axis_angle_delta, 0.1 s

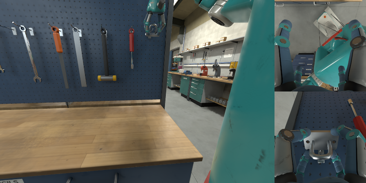R 428 -543 448, 34 -33 -88, 94 5 34, 55, tips 0 -33 122, 36 0 123, 0 35 122, -35 0 122. L 288 -37 548, 0 0 -100, 0 -100 0, 126, tips 0 73 123, 73 0 123, 0 -73 123, -73 0 123. Camera 136 -71 273, 62 -74 -27, -76 -65 0

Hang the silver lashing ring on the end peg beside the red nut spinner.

right position: 1.1 -1.1 -0.2; rotation: -0.70 -0.69 -0.18 0.1; gripper: 4.0; thumb: 0.0 1.4 -0.4; index: -2.4 0.0 -0.8; middle: 0.0 -2.3 -0.8; ring: 2.2 0.0 -0.8
left position: 0.0 0.0 0.0
